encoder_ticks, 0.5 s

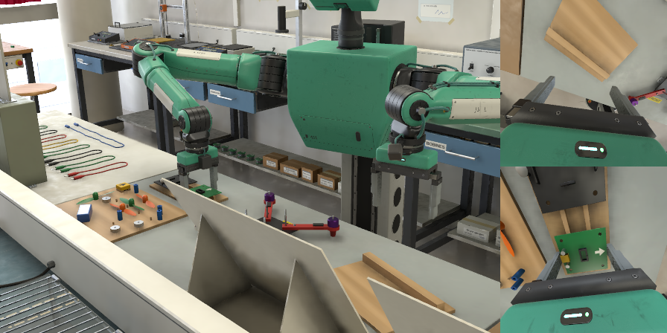R joints 109 61 -122 130 -93 72 -9, 432 -277 27, 0 0 -100, -97 25 0, 87. L joints 105 63 -97 102 98 -95 -143, 564 383 171, 0 0 -100, -3 -100 0, 110. Torso joints 594. Base. Camera 1688 825 680, -76 -56 -33, -58 81 -4
3287,2743,654,3525,987,2867,1949,87,3245,2768,949,3211,3161,962,420,110,594,0,0,2048

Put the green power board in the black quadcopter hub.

3333,2704,716,3516,1078,2920,1965,77,3245,2767,949,3210,3161,963,420,110,594,0,0,2048
